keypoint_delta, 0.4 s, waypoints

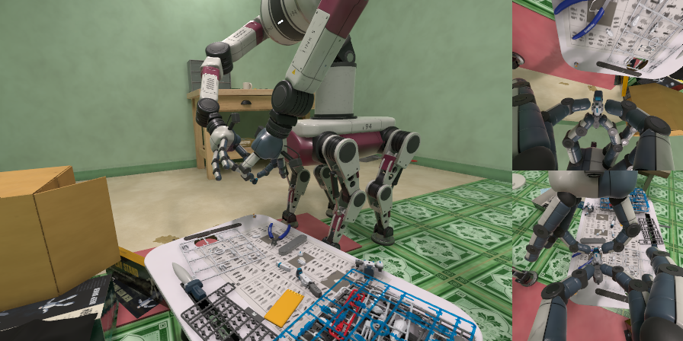R -41 160 676, 49 66 -57, -68 -11 -72, 6, tips 0 -13 144, 23 78 145, 0 11 146, -23 78 145. L -10 181 647, -39 86 33, -70 -5 -71, 18, tips 0 19 129, 23 -99 132, 0 -17 131, -23 -102 130. Camera 608, -1 24 97, 100 3 0

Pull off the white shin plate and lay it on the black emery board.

R500500500496500496504501504t500519491i500500500m500471484 L495492511496499493494501494t500500500i500496496m500500500r500499500
